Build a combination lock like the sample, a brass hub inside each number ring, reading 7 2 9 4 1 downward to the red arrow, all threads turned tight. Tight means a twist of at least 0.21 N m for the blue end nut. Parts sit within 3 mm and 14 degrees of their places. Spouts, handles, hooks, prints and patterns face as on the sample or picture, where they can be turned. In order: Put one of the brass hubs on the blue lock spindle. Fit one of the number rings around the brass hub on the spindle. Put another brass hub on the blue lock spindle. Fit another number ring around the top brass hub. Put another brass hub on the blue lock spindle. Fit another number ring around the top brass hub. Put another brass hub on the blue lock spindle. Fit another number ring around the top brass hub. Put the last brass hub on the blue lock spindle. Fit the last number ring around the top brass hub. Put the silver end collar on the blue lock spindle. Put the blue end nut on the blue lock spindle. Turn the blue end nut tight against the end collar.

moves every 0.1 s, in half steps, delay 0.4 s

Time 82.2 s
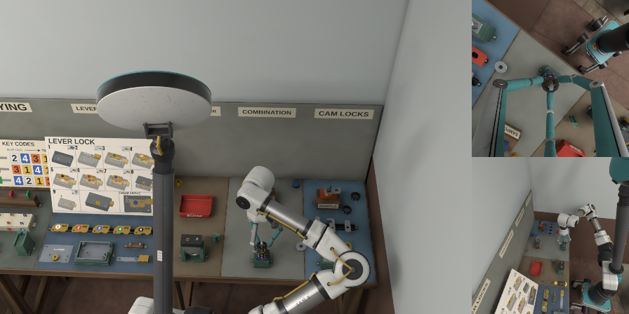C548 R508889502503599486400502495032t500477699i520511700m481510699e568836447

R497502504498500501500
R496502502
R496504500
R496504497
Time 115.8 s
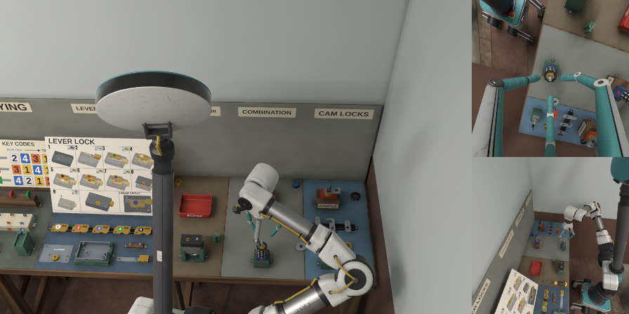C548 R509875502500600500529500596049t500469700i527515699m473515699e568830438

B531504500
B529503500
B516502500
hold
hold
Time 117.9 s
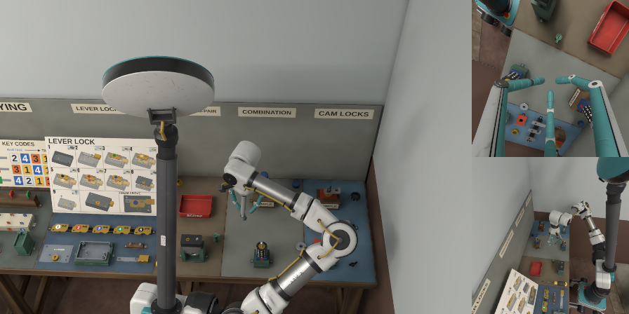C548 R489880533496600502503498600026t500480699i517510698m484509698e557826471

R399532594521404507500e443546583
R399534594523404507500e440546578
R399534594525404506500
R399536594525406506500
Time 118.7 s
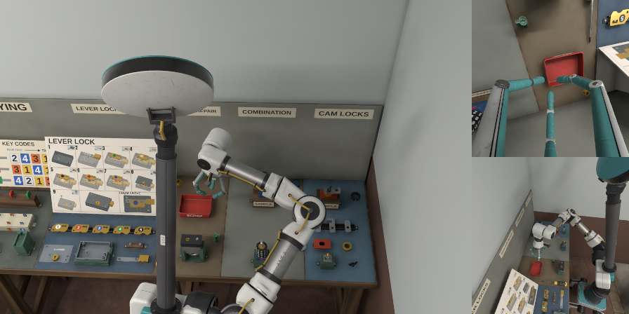C548 R457890564482598509418480553030t500479700i519511699m482511699e538838499

R409538582530424501500
R423536571525438501500
R444532549520454499500
R466526530513470500500
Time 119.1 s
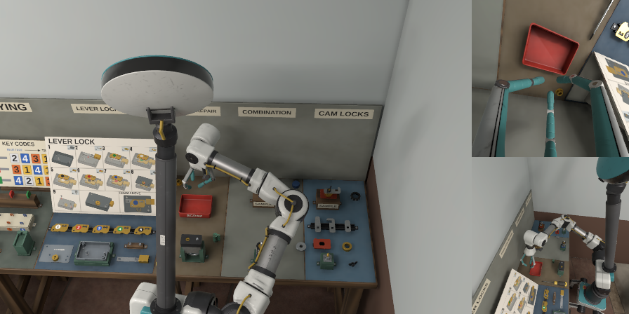C548 R442896580475596513404474504030t500479700i519511699m482511699e526846509

R482516513509482500500
hold
R496502500
hold
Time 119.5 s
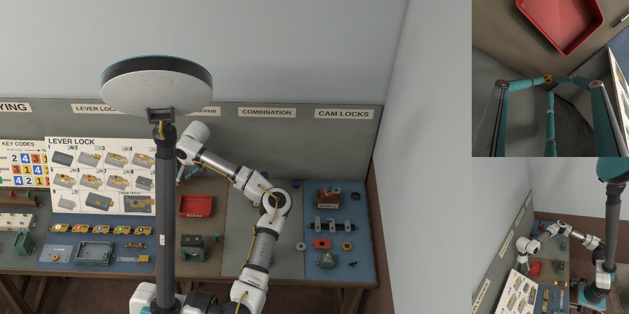C548 R431902590470594515407475473030t500479700i519511699m482511699e517852515

hold
hold
hold
R496502500t500505500i496498500m503498500
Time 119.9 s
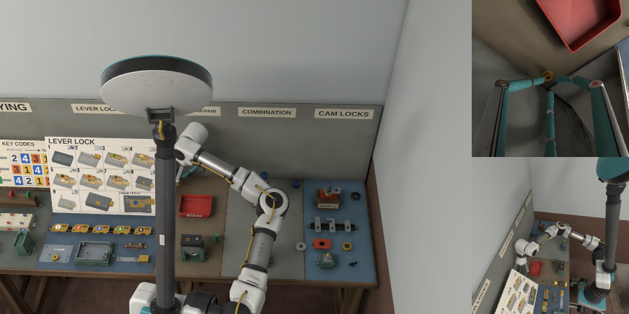C548 R430903590469594516408475469030t500479700i519511699m482511699e517853515

R494506501502502499500
R492512502t500505500i496498500m503498500
R490518503t500505500i496498500m503498500e493506503
R488520503t500505500i496498500m503498500
R488522503t500505500i496498500m503498500
R490518503t500505500i496498500m503498500
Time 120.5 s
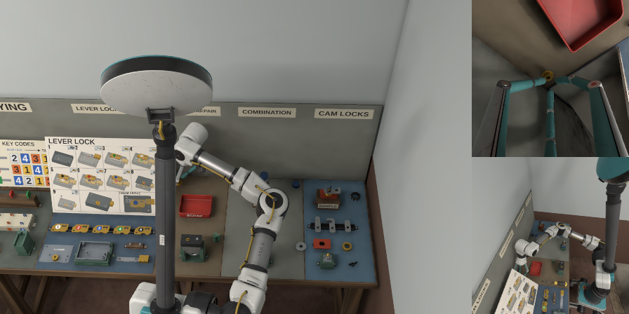C548 R430904591470594516408476470022t500484700i515509699m484509699e516854515

R492516502t500505500i496498500m503498500
R494512501t500505500i496498500m503498500
R496510500t500505500i496498500m503498500
R497508499i496498500m503498500
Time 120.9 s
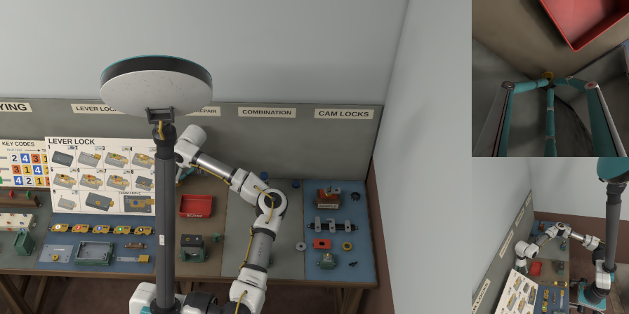C548 R429907591470594517408476470012t500490700i511506699m488507699e515855515

R499506498i496497500m503498501
R501504493m504498500
R502504486m505498500
R506504475t500503499i498497499m503498499
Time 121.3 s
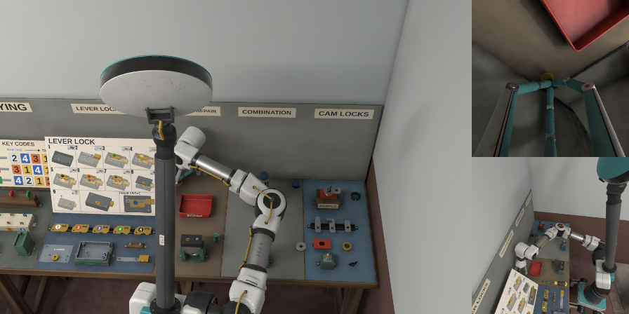C548 R428909592470594517408476470001t500496700i506505699m492504699e515856516

R508504465t500508497i494494497m509495496
R510502457t500511496i487491494m514492494
R511502455t500512495i485490493m515491493
R509500460t500512495
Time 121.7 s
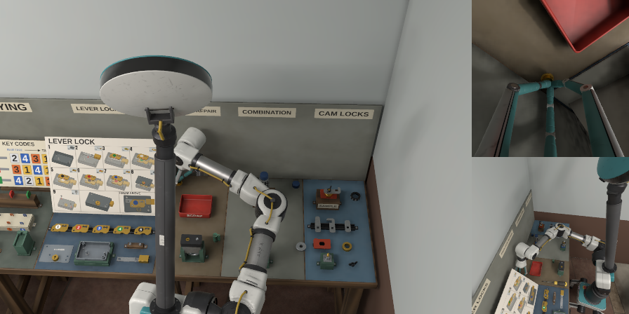C548 R428909591470594517408476470000t500496700i503505700m493504700e517856515

R508500470
R504498480i486489493
R499496489t500510496i488490494m512493494
R499490494t500511496i487490494m514492494
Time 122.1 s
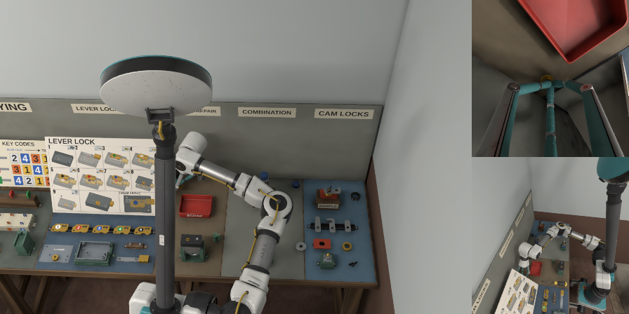C548 R430910585470594518408476470000t500497699i504505700m494504700e522856513

R498484496e497488499
R497484499e496490500
Rt500508497i491492496m509494496
Rt500506498i494494497m506496497
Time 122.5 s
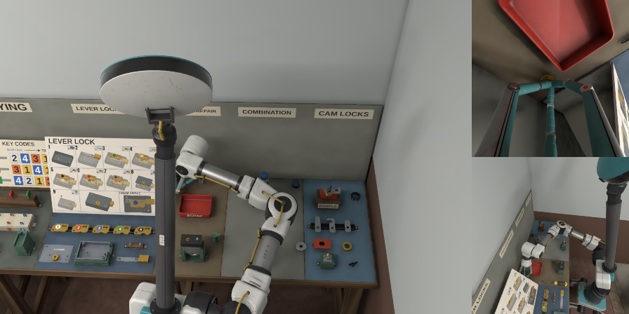C548 R431910582470594517408476470000t500497699i504505700m495504699e524856513

hold
R499496498t500507497i492493496m508495496
Rt500508497i490492496m510494496
Rt500509496i489492495m511493495
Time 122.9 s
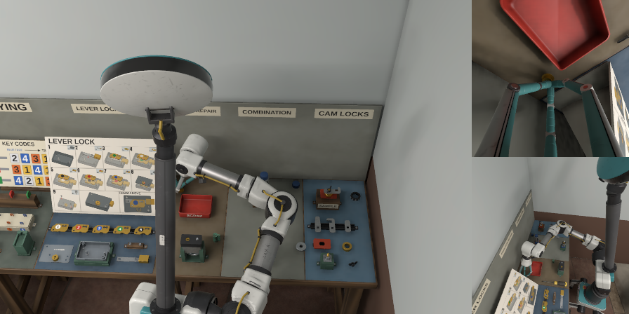C548 R431908582470594517408476470000t500497700i504505700m494504700e523854513

Rt500510496i488491494m512493495
R497492499t500507497i491493495m510494496
R497484499t500494499i503499498m498501498
R498476501497502499500t500480500i516507500m486508500
R498476501496504495500t500477501i520510501m482511501
R497482504492510493500t500483501
R495490503487514486500i507504500
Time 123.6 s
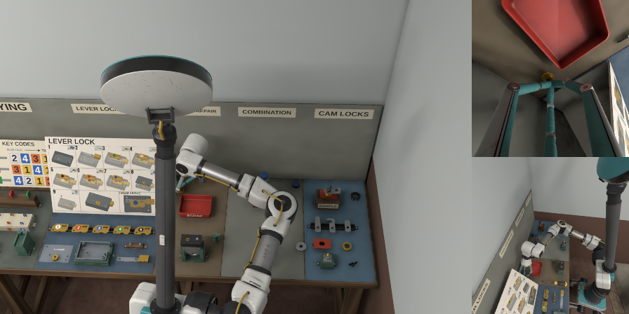C548 R431907582470594517408476470000t500495699i505504699m494503699e523854513

R495498504483520484500
R495504504480522481500
R495510503481524478500
R493512503481524478500
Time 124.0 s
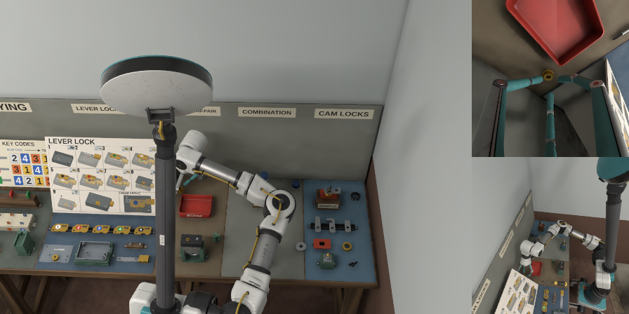C548 R431904583473595515406478475043t500472700i524514700m476514700e520851513

R492510502483522479500
R494506501488518484500
R495502498492512488500
R496500497
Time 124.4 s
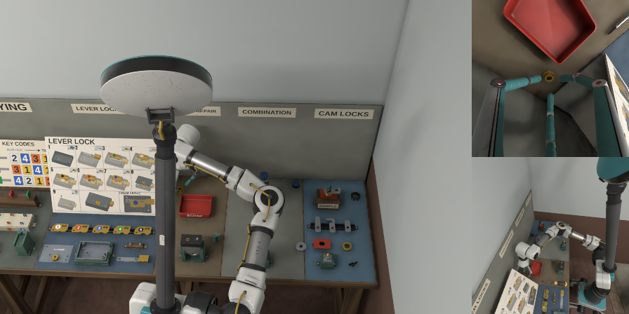C548 R432906583483598507402484487044t500471700i525514699m476514700e509849516

hold
R499500498499502498500
hold
hold
